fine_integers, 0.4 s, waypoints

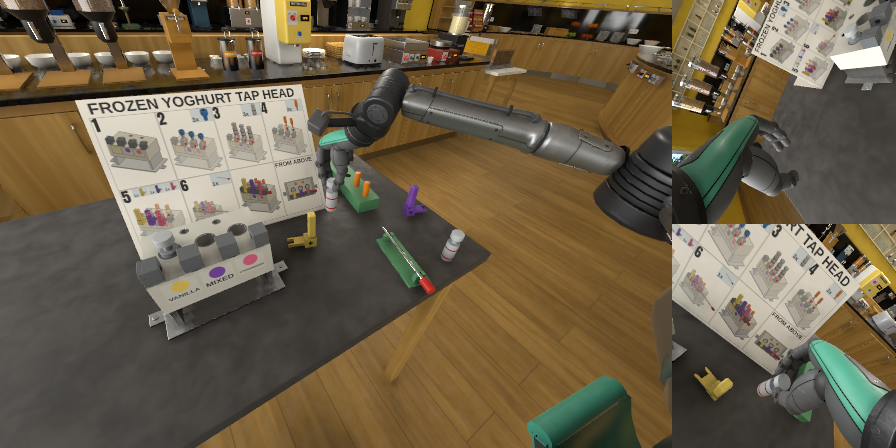R 588 -214 126, 1 0 -100, 98 19 1, 17, tips 15 31 124, 24 61 125, 6 64 125, -10 41 58, -21 40 52. L 395 366 217, 10 24 -96, -95 32 -2, 38, tips 15 -20 124, 24 -73 125, 6 -73 126, -10 -40 66, -21 -39 59. Base. Head -22 33. Camera 150 -33 426, 68 -31 -66, -36 -93 6
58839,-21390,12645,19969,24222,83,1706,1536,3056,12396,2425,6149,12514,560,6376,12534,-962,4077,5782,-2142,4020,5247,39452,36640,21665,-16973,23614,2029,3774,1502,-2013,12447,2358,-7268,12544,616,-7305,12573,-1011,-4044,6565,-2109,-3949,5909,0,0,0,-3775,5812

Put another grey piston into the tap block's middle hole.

56744,-16148,20487,19972,24226,54,266,1738,5257,11645,2223,5048,12114,560,5224,12033,-968,4102,5735,-2122,4064,5193,39448,36698,21585,-16974,23616,2024,3776,1520,-1948,12449,2355,-7274,12542,708,-7290,12569,-1018,-4067,6548,-2148,-3949,5851,4,0,4,-3771,5813
